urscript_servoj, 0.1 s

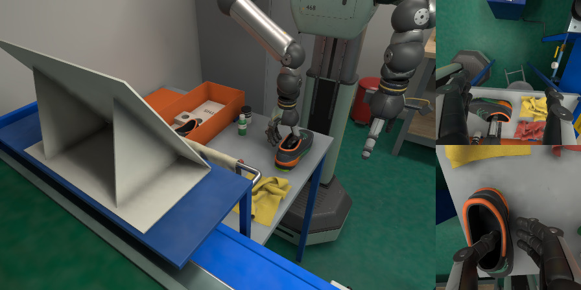R joints 91 1 -116 87 -64 2 -94, 482 36 68, 0 0 -100, -1 -100 0, 27, tips 0 -23 145, 23 22 147, 0 21 147, -23 22 147. L joints 119 48 -128 105 -69 14 -37, 521 314 215, 0 -1 -100, 100 1 0, 126, tips 0 76 145, 23 -74 147, 0 -74 147, -23 -74 147. Torso joints 844. Base. Camera 1274 372 711, -62 -49 -61, -59 80 -5
servoj([1.5888, 0.0171, -2.0261, 1.5102, -1.1171, 0.0367, -1.6373]) # right
rq_move(200) # right
set_thumb([0.000, -0.023, 0.145]) # right
set_index([0.023, 0.022, 0.147]) # right
set_middle([0.000, 0.021, 0.147]) # right
set_ring([-0.023, 0.022, 0.147]) # right
servoj([2.0744, 0.8450, -2.2427, 1.8269, -1.2080, 0.2498, -0.6471]) # left
rq_move(0) # left
set_thumb([0.000, 0.076, 0.145]) # left
set_index([0.023, -0.074, 0.147]) # left
set_middle([0.000, -0.074, 0.147]) # left
set_ring([-0.023, -0.074, 0.147]) # left
set_torso([0.844])
set_base([0.000, 0.000, 0.0000])

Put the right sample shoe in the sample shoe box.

servoj([1.5894, 0.0210, -2.0264, 1.5146, -1.1168, 0.0353, -1.6370]) # right
set_index([0.023, 0.021, 0.147]) # right
set_middle([0.000, 0.022, 0.147]) # right
set_ring([-0.023, 0.021, 0.146]) # right
set_base([0.000, 0.000, 0.0005])
